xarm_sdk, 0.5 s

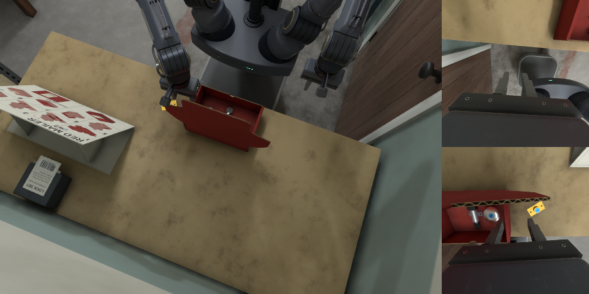R 494 -82 123, 3 1 -100, 7 -100 -1, 53. L 320 301 151, 0 0 -100, 0 -100 0, 28. Base. Camera 836 177 1049, -24 -9 -97, -36 93 1
right.set_servo_cartesian([493.9, -81.7, 123.1, -179.7, -1.5, 4.3])
right.set_gripper_position(406)
left.set_servo_cartesian([320.0, 300.8, 150.8, 180.0, -0.2, -0.2])
left.set_gripper_position(214)
base.move(0.0, 0.0, 0.0)

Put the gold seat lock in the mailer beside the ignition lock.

right.set_servo_cartesian([494.4, -158.0, 99.3, -180.0, 0.0, 5.9])
left.set_servo_cartesian([320.0, 300.5, 150.9, 180.0, -0.2, -0.2])
